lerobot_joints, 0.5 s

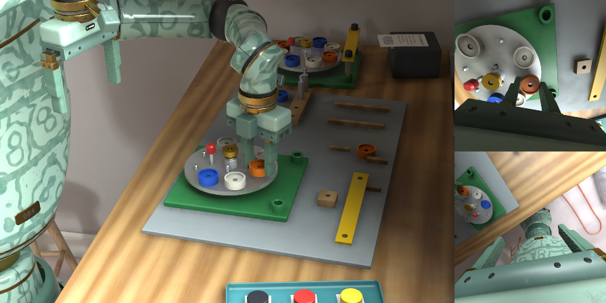R joints 137 12 -87 102 -90 113 -125, 349 12 294, 0 0 -100, 0 -100 0, 110. L joints 88 52 -75 105 125 -120 -2, 497 264 73, 0 0 -100, 100 -9 0, 37. Torso joints 267. Base. Camera 1135 -722 794, -50 70 -51, 82 57 -4
{"right_j1.pos": 137.1, "right_j2.pos": 11.6, "right_j3.pos": -86.6, "right_j4.pos": 101.6, "right_j5.pos": -89.9, "right_j6.pos": 113.2, "right_j7.pos": -125.2, "right_grip.pos": 100, "left_j1.pos": 88.4, "left_j2.pos": 52.1, "left_j3.pos": -74.7, "left_j4.pos": 105.1, "left_j5.pos": 125.4, "left_j6.pos": -120.2, "left_j7.pos": -2.4, "left_grip.pos": 34, "t1.pos": 266.9, "forward.pos": 0.0, "left.pos": 0.0, "turn_left.pos": 0.0}

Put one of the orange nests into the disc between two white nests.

{"right_j1.pos": 137.1, "right_j2.pos": 11.6, "right_j3.pos": -86.6, "right_j4.pos": 101.7, "right_j5.pos": -89.9, "right_j6.pos": 113.2, "right_j7.pos": -125.2, "right_grip.pos": 100, "left_j1.pos": 86.9, "left_j2.pos": 52.0, "left_j3.pos": -74.5, "left_j4.pos": 105.2, "left_j5.pos": 123.5, "left_j6.pos": -119.0, "left_j7.pos": -3.0, "left_grip.pos": 26, "t1.pos": 266.9, "forward.pos": -0.1, "left.pos": -0.1, "turn_left.pos": 0.0}
